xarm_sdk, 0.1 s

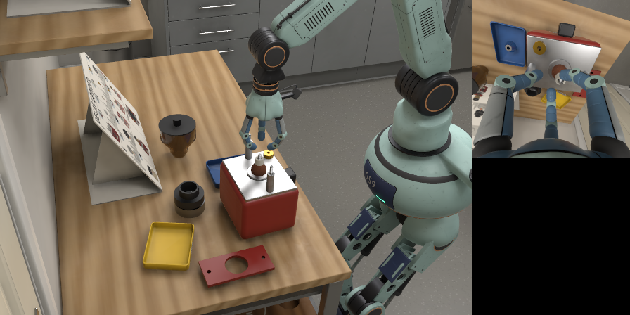R 412 -35 219, 0 -1 -100, 39 92 -1, 32, tips 0 -24 146, 21 12 146, -21 12 147. Base. Camera 895 928 1002, -31 -73 -61, -92 38 2
arm.set_servo_cartesian([411.9, -34.8, 218.9, -179.3, 0.3, 157.3])
arm.set_gripper_position(192)
arm.move_thumb(0.0, -24.2, 146.5)
arm.move_index(20.7, 11.9, 146.5)
arm.move_middle(-20.6, 12.2, 146.6)
base.move(0.0, 0.0, 0.0)

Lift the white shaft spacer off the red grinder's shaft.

arm.set_servo_cartesian([424.6, -15.0, 222.9, -179.8, 0.3, 153.8])
arm.set_gripper_position(193)
arm.move_index(20.2, 12.0, 146.3)
arm.move_middle(-20.8, 12.4, 147.2)
base.move(-0.1, 0.0, 0.0)
